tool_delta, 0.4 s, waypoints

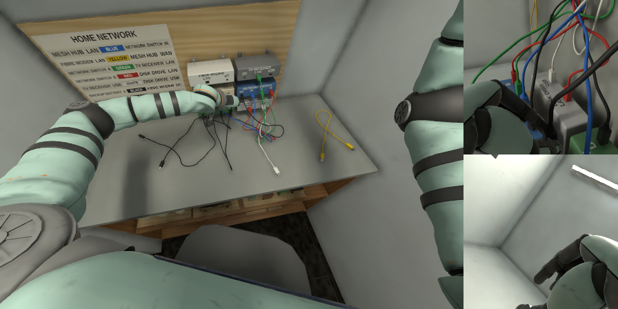R 134 -232 335, -57 -37 73, -25 -77 -58, 16, tips 13 20 104, 12 60 105, 6 36 63. L -17 433 537, -13 68 72, -98 1 -18, 1, tips 12 -31 105, 13 -52 105, 6 -37 54. Base. Head 12 51. Camera 580, -2 84 55, 100 2 0

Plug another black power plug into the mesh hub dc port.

R500500500500500500501t501500500i500500500m500500500 L488500511499500499499t500495499i500505499m500500500 B500501500
